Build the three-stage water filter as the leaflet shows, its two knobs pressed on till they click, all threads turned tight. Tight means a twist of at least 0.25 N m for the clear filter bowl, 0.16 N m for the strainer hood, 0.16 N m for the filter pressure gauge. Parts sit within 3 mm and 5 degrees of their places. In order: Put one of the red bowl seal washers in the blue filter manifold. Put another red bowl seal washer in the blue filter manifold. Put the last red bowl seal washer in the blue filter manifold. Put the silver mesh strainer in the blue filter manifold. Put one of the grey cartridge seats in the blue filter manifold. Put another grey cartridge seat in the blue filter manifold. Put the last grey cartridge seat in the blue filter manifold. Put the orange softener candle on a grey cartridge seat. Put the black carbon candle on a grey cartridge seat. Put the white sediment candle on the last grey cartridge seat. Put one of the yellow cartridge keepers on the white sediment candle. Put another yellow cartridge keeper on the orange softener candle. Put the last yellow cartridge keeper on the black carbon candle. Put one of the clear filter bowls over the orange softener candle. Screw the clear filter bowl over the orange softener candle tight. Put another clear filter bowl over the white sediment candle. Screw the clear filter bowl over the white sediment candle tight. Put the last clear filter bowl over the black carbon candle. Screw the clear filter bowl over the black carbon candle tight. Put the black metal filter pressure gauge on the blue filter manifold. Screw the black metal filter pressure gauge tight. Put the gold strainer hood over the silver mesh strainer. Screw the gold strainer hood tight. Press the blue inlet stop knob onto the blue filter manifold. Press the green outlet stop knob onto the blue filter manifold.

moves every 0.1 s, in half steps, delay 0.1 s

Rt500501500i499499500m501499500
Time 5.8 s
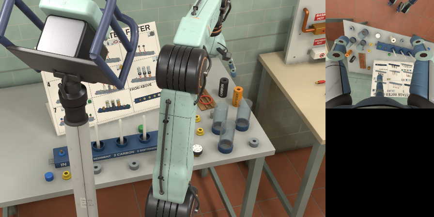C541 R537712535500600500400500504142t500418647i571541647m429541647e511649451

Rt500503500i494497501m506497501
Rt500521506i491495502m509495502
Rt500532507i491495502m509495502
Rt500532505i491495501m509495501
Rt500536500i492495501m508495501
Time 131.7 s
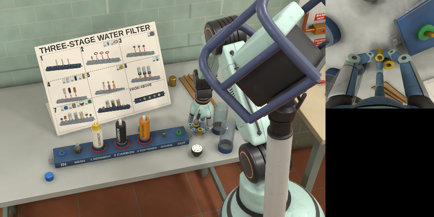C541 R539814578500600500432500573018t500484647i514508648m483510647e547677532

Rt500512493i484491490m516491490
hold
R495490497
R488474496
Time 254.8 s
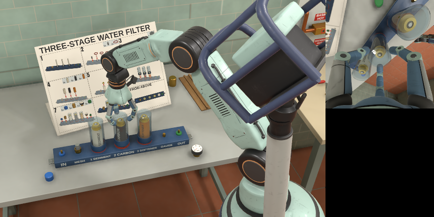C541 R462777555500600500524500403052t500466647i529516647m471517647e521673506

R500502500499604498500t500517494i480489491m520488491
R500500500501604497500m519488492
R500500500502602499500
R500500500500604500500i481490492m518487492
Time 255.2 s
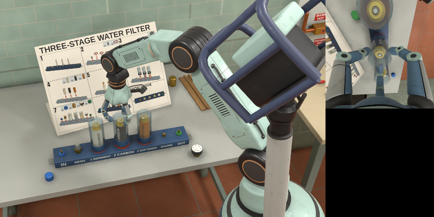C541 R462777555500600500448500415048t500468646i528515646m472517646e521673506

R500500500500604500500
R500500500499604498500
R500500500499604498500
R500500500500604500500
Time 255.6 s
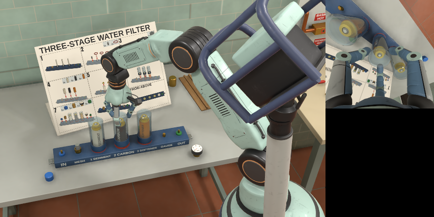C541 R462777555500600499403500477048t500468646i528516646m472517646e521673506

R500500500502604499500
R501500502502604499500
R501500502500604500500
R502500499500604500500
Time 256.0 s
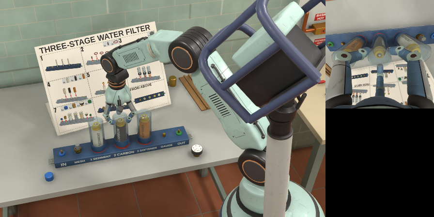C541 R462777555500600500415500553048t500468646i528515646m472517646e521673506

R502500499499602498500m517486493
R502500499499602498500
R502500499500604500500
R502500499502604499500
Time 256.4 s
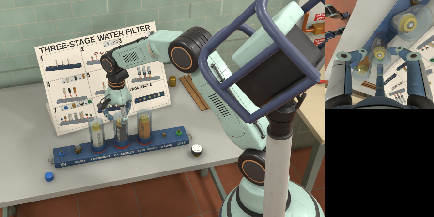C541 R462778555500600500477500597048t500468646i528516646m472517646e521673506

R502500499502604499500
R502500499500604500500
R502500499500606500500
R502500499499602498500
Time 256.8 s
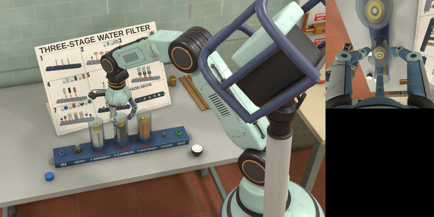C541 R462778555500600500553500585048t500468646i528515646m472517646e521673506

R502500499499604498500
R502500499500602500500
R502500499502604499500
R501500497502604499500i481491493
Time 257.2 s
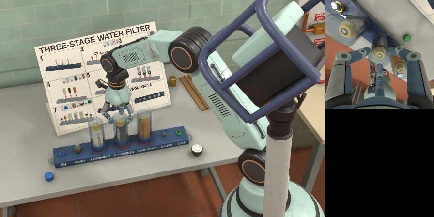C541 R462778555500600500597500523048t500468646i527515646m472517646e521673506

R501500497500604500500
R502500499500598500500
R500500500499560498500
R499500498499522498500
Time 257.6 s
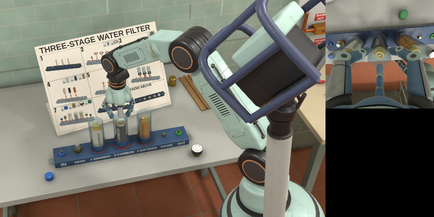C541 R462778555500600500588500453048t500467646i527516646m471516646e521673506

R499500498500504500500
hold
Rt500512496i486493495m514490494
Rt500504499i495498499m505496499
R499498498500498500500t500499500i501500500m499501500
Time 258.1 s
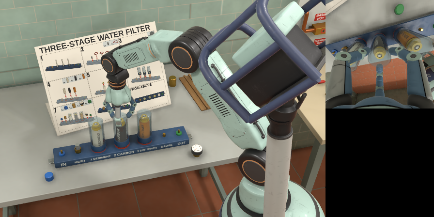C541 R462778555500600500586500449049t500467646i527516646m471516646e521673506

R499498498500496500500t500497500i503502500m497502500
R499500498500486500500t500495500i504502500m496502500
R500500500500452500500t500493500i507504500m494504500
R500500500500416500500m495503500
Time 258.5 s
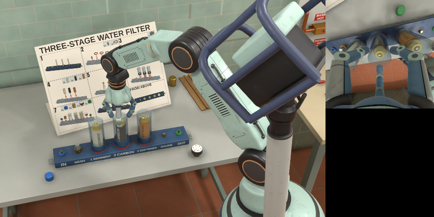C541 R462778555500600500594500465059t500462646i532518646m467519646e521673506

R500500500500400500500t500497500m497502500
R500500500500396500500
R500500500498396501500
R500500500498396501500
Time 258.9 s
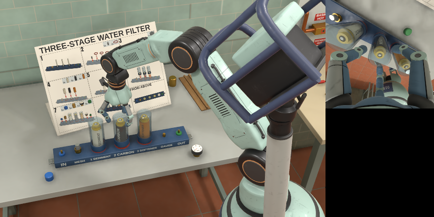C541 R462778554500600500591500541066t500459646i536521646m465520646e521673506

R501500502500396500500
R500500500500394500500
R500500500498398501500
R500500500498398501500
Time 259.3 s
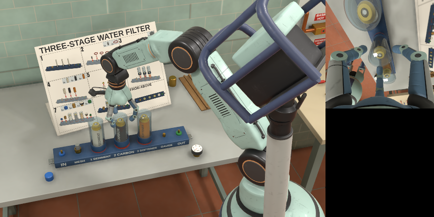C541 R462778555501600500536500593066t500459646i536521646m465520646e521673506

R500500500498394501500
R500500500500396500500
R500500500501396502500
R500500500498396501500
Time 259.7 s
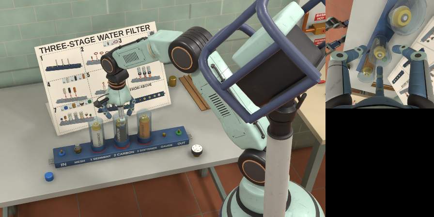C541 R462778555500600500459500591066t500459646i536521646m465520646e521673506

R500500500498396501500
R500500500500396500500
R500500500500396500500
R500500500500396500500
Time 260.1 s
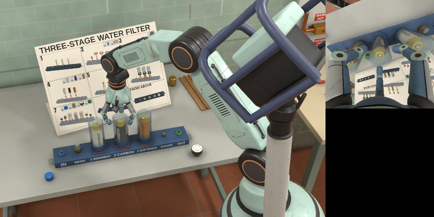C541 R462778555500600500406500534066t500459646i536521646m465520646e521673506

R500500500500396500500
R500500500500398500500
R500500500498396501500
R500500500498396501500
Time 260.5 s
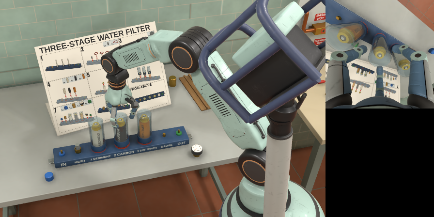C541 R462778555500600500409500458066t500459646i536521646m465520646e521673506

R500500500500396500500
R500500500500396500500
R500500500500396500500
R500500500500398500500
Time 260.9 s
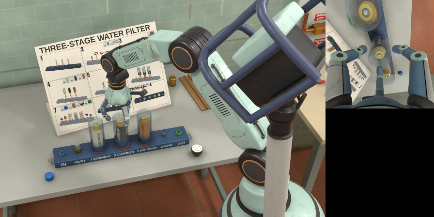C541 R462778555500600500466500406066t500459646i536521646m465520646e521673506

R500500500498396501500
R500500500498394501500
R500500500501396502500
R500500500501404502500
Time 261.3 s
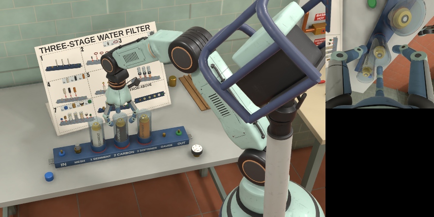C541 R462778555500600500543500410066t500459646i536521646m465520646e521673506

R500500500500440500500
R500500500500478500500
hold
hold
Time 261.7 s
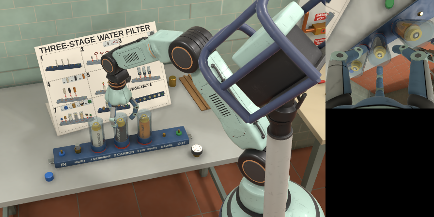C541 R462778555500600500566500425066t500459646i536521646m465520646e521673506

Rt500505500i496498500m504498500
hold
R500500500500502500500t500505500i496498500m504498500
R500500500500504500500t500505500i496498500m504498500
R500500500500508500500t500505500i496498500m504498500
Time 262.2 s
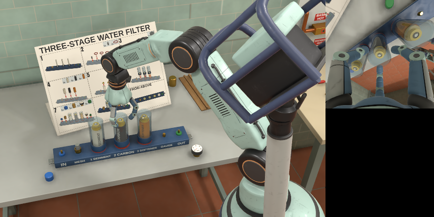C541 R462778555500600500565500424058t500464647i532519646m468518646e521673506

R500500500500518500500t500501500i496498500m504498500
R500500500500550500500t500499500i496498500m504498500
R500502500500584500500t500501500i500499500m500499500
R500502500500600500500t500508498i493496498m507495498
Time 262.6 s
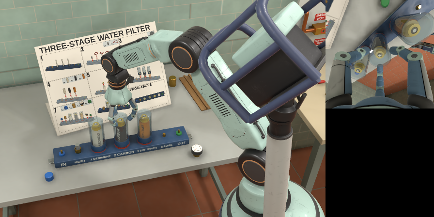C541 R462778555500600500542500409052t500465647i529516647m471518647e521673506

R500500500499604498500t500514496i486492495m514491495
R501500502499604498500t500517494i480490492m520487491
R500500500502604499500
R500500500502604499500t500515495
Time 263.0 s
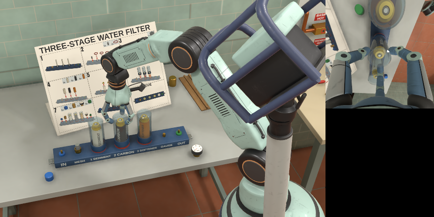C541 R462778555500600500465500406049t500468646i528516646m473518646e521673506

R500500500500602500500m518487492
R500500500500604500500
R501500502500604500500
R501500502500604500500
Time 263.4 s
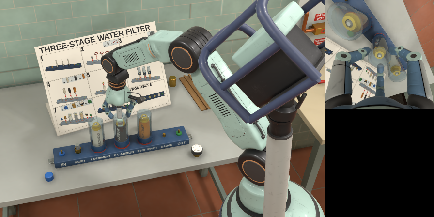C541 R462778555500600500409500458048t500468646i528515646m473518646e521673506

R500500500499604498500
R500500500499604498500
R502500499502604499500
R502500499502604499500
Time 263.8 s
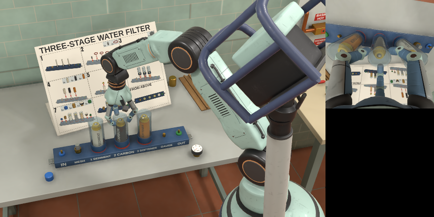C541 R462778555500600500406500535048t500468646i528515646m473518646e521673506

R502500499500604500500
R502500499500604500500
R502500499499604498500
R502500499499604498500
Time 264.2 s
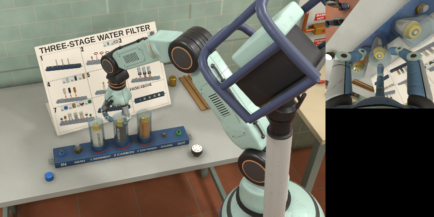C541 R462778555500600500458500591048t500468646i528516646m473518646e521673506

R502500499500604500500
R502500499500604500500
R502500499500604500500
R502500499500604500500
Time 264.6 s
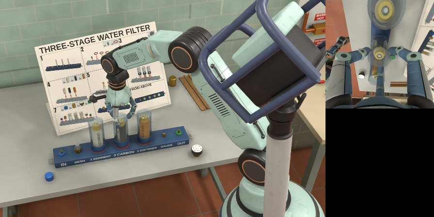C541 R462778555500600500535500594048t500468646i528515646m473518646e521673506

R502500499499604498500
R500500500499604498500
R499500498500604500500i481492492
R501500497502604499500
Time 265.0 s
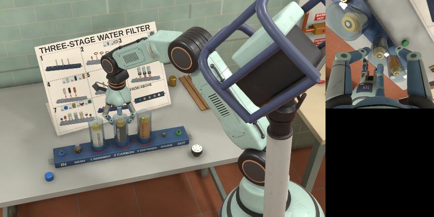C541 R462778555500600500591500542048t500468646i528515646m473518646e521673506

R500500500500602500500
R500500500500604500500
R499500498500596500500
R499500498500560500500
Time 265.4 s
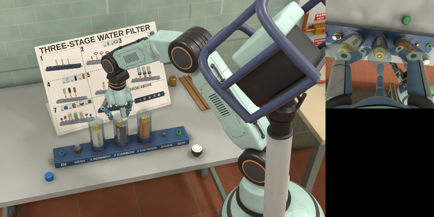C541 R462778555500600500594500466048t500467646i527516646m473518646e521673506

hold
hold
R500500500499500498500
hold
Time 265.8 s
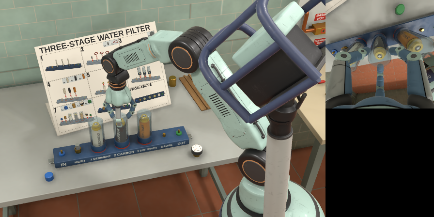C541 R462778555500600500587500450048t500467646i527516646m473518646e521673507

hold
Rt500511497i486494496m514490495
Rt500504499i495498499m505497499
R499498498500496500500t500499500i501500500m499501500
R499500498500486500500t500497500i503501500m497502500
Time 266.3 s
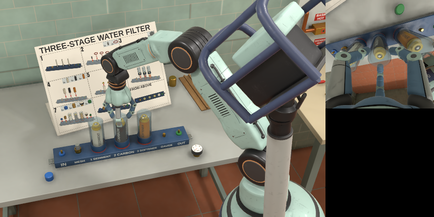C541 R462778555500600500587500451051t500466646i528516646m472518647e521673506

R500500500500452500500t500495500i504502500m496502500
R500500500501418502500t500493500i507504500m493503500
R500500500501400502500t500494500m495502500
R500500500500398500500t500497500i504502500m496501500
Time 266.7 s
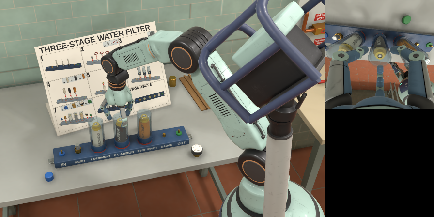C541 R462778555500600500600500502064t500460646i534520646m466521646e521673506

R500500500500396500500
R500500500500396500500
R500500500500398500500
R500500500498398501500
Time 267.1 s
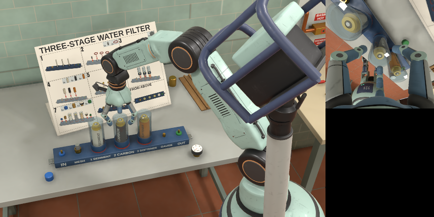C541 R462778555500600500569500572066t500459646i536520646m465521646e521673506

R500500500498398501500
R500500500500396500500
R500500500500396500500
R500500500500404500500
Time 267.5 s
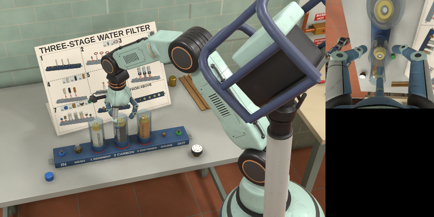C541 R462778555500600500498500600066t500459646i536520646m465521646e521673506

R500500500500440500500
R500500500500478500500
hold
hold
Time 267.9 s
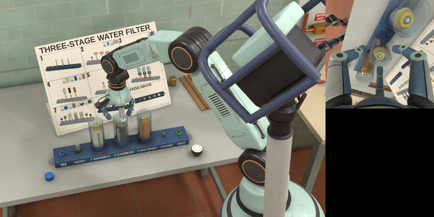C541 R462778555500600500471500596066t500459646i536520646m465521646e521673506

R500500500500502500500t500505500i496498500m504497500
hold
R500500500500502500500t500505500
R500500500500504500500t500505500i496498500m504498500
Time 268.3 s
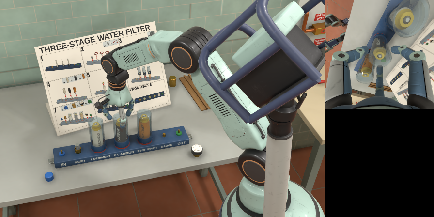C541 R462778555500600500473500596058t500463646i532518646m468518646e521673506

R500500500500508500500t500505500i496498500m504498500
R500500500500518500500t500505500m504498500
R500500500500554500500t500500501i496498500m504498500
R500500500500590500500t500505498i494497498m506496498
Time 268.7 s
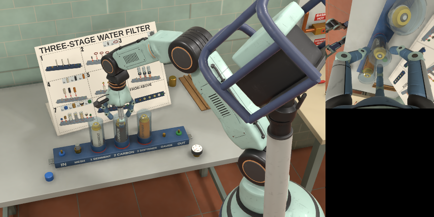C541 R462778555500600500493500600052t500467647i530517646m471518647e521673506

R499500503500606500500t500511496i486493495m513491495
R500502500500604500500t500517494i480490492m519488492
R500500500500576500500t500516495
R500500500500546500500t500515495
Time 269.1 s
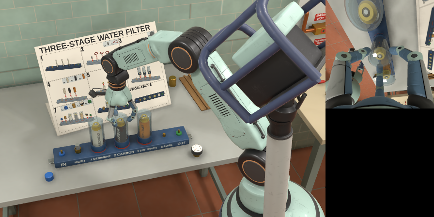C541 R462779555500600500560500580049t500468646i529516646m472516646e521673506

R501500502500532500500
R501498502500530500500
R500498500502530499500
R500500500502530499500
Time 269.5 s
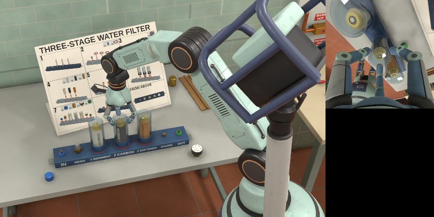C541 R462779555500600500577500563049t500468646i529516646m472516646e521673506

R500498500500530500500
R501498502500528500500
R501500502500528500500
R500498500500530500500
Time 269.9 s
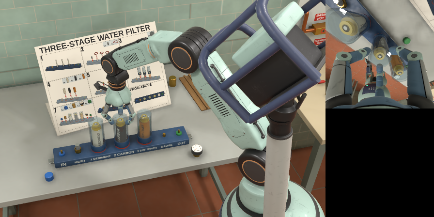C541 R462779555500600500589500545049t500468646i529516646m472516646e521673506

R500498500500530500500
R500498500500530500500
R500498500500530500500
R501498502500530500500
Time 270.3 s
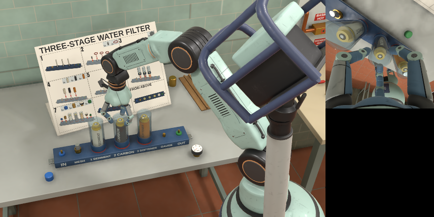C541 R462779555500600500597500523049t500468646i529515646m473517646e521673506

R501498502500530500500i480493493m516487493
R501498502502530499500
R501498502502524499500i479495493m515485493
R501498502500516500500
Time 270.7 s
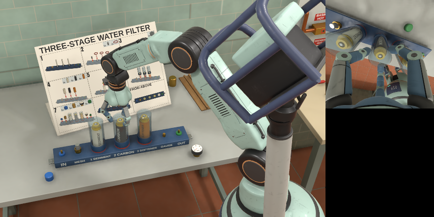C541 R462779554500600500600500504049t500468646i531513646m474519646e521673506

R501500502500494500500i477497493m513483493
hold
hold
hold
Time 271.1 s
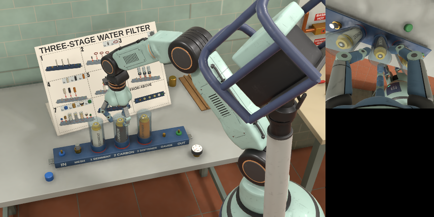C541 R462779554500600500600500508049t500468646i530514646m473518646e521673506

Ri477497493
Rt500508498i488497497m508492497
Rt500501500i499500500m501499500
R500500500500504500500t500498500i502501500m498501500
Rt500496500i503502500m497501500
Rt500492500i506505500m493503500
Rt500492500i505506500m492502500
Rt500495500i502504500m494501500
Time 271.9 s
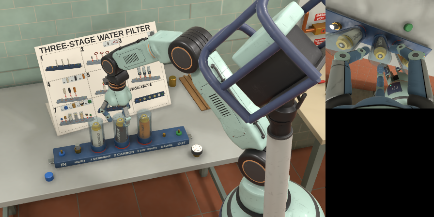C541 R462779555500600500600500506060t500462647i535517646m469520647e521673506

hold
R500492500500498500500t500501500i498501500m501498500
R500476500500492500500t500506499i493497499m508495499
R504454501500482500500t500501500i499500500m501499500
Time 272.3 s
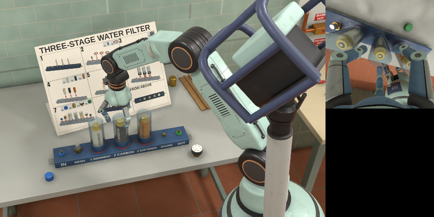C541 R462777554500600500600500508065t500459647i535520646m465520647e522672506

R513428500498468501500t500507499i491495498m509495498
R527416499498454501500t500501500i498499500m502499500
R547426497499440503500t500508499i491495498m510495498
R566438495499426503500t500498501i503502501m496502501
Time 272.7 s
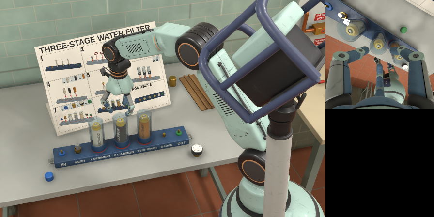C541 R466762554499600500594501535052t500464646i529517645m472516646e530665501

R584446493499416503500t500498501i503502501
R592452492499412503500
R597456493499410503500
R597464493501406502500m499501500
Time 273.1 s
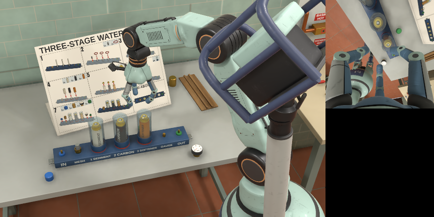C541 R485750552497600498554503584057t500463647i531518646m468518646e544655493

R593478494501408502500
R593494494501408502500
R595510493499408504500
R597518493499408504500
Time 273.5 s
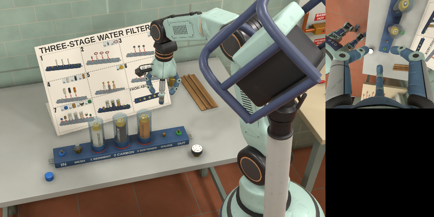C541 R505747550495600497487502599057t500463647i531518646m468518646e555650485

R597520493501408504500
R589524493504408505500
R576536493504408505500
R558554495504408505500
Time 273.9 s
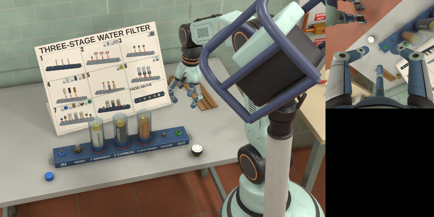C541 R525752548494600495426499568058t500463647i531518646m468519646e560648480

R542576499504406505500
R527592499504408507500
R516602499504408507500
R508604497504410507500
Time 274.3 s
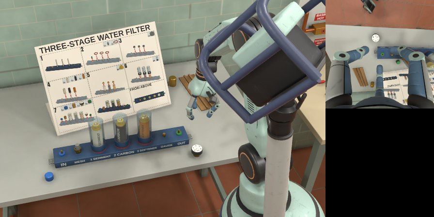C541 R534769548492599493400493504058t500463647i531518646m468519646e557651490

R502604499504418507500
R502600499504428507500
R502592499504440507500
R500576500504456505500
